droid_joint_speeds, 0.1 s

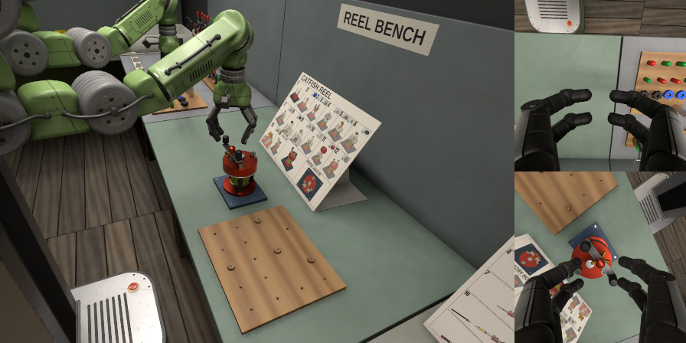R joints -15 -12 85 42 116 153 -17, 496 -86 197, 0 0 -100, -85 53 0, 53, tips 18 -35 147, 18 34 146, -18 35 147, -18 -35 146. L joints 29 -15 87 45 113 157 -6, 448 399 204, 0 0 -100, 0 100 0, 22, tips 18 19 130, 18 -19 131, -18 -19 131, -18 19 131. Torso joints 769. Base. Camera 229 -758 588, 38 73 -57, 90 -43 6

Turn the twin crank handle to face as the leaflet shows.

[0.29, -0.28, 0.17, 0.16, -0.12, 0.13, 0.15, 0.45, 0.000, -0.030, 0.000, 0.000, 0.030, 0.000, 0.000, 0.027, 0.000, 0.000, -0.027, 0.000, 0.00, -0.01, 0.01, 0.00, 0.00, 0.00, 0.00, 0.83, 0.000, 0.000, 0.000, 0.000, 0.000, 0.000, 0.000, 0.000, 0.000, 0.000, 0.000, 0.000, 0.000, 0.000, 0.000, 0.00]
